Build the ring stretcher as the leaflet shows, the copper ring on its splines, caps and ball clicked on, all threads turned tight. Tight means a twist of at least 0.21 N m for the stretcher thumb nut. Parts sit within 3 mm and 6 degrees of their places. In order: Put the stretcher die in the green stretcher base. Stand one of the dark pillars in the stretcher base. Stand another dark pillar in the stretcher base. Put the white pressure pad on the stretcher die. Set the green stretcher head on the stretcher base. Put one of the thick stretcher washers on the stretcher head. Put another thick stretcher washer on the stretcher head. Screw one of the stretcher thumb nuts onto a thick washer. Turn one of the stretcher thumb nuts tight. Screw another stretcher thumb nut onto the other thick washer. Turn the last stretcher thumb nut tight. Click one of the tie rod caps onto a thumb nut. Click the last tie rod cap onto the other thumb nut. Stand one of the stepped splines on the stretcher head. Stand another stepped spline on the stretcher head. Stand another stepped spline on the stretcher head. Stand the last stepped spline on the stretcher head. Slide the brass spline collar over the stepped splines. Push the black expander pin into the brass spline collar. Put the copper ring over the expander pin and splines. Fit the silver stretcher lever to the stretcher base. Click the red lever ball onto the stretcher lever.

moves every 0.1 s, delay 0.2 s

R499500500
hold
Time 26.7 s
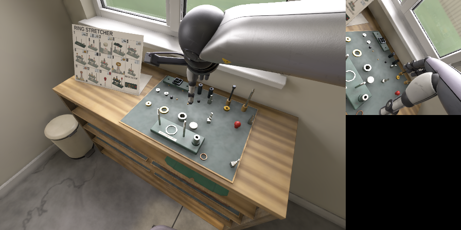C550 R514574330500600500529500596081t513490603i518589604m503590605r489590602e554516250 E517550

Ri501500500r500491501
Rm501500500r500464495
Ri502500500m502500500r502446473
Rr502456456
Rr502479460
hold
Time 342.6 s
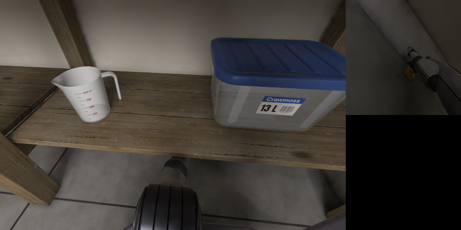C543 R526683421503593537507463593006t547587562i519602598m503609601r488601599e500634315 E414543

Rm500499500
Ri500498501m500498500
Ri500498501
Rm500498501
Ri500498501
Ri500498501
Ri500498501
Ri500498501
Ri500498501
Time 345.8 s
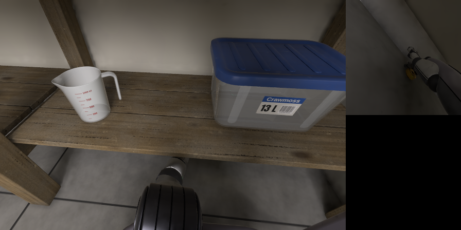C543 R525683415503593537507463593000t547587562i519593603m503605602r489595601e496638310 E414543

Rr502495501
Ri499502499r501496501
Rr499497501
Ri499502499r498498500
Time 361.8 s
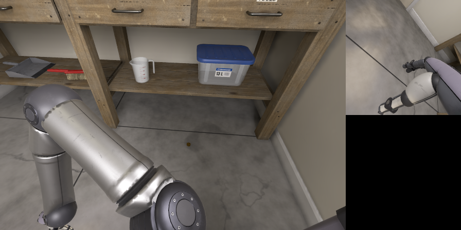C543 R403666286500600500403500525081t515492604i520589604m505589605r491533558e445554307 E414543

Rt499499500 B504487475
B506482466
B507478457
B507473448
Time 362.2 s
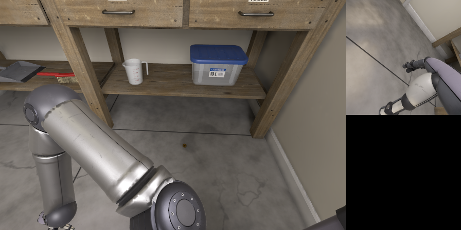C543 R402666286500600500403500525081t513490603i520589604m505589605r491533555e444554305 E414543

B508469441
B509466435
B510463429
B510461424
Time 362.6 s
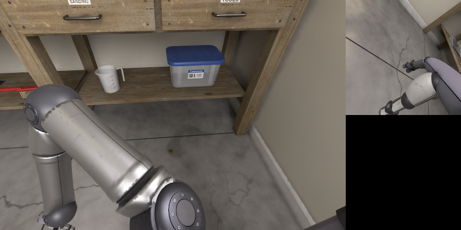C543 R403666286500600500403500525081t512489603i520589604m505589605r491533555e443554303 E414543

B510459420
B510457418
B510456417
B511457417
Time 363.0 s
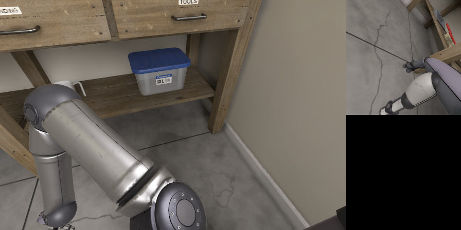C543 R403666286500600500403500525081t512489603i520589604m505589605r491533555e443554302 E414543

B511458418
B510459421
B510460424
B509463429
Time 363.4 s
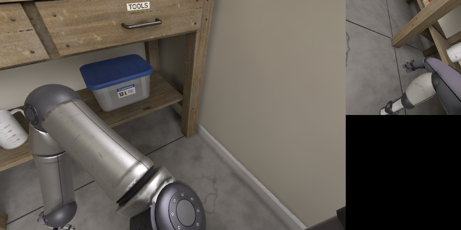C543 R403666286500600500403500525081t512489603i520589604m505589605r491533555e443554302 E414543

B509466434
B508469441
B508473448
B506477456
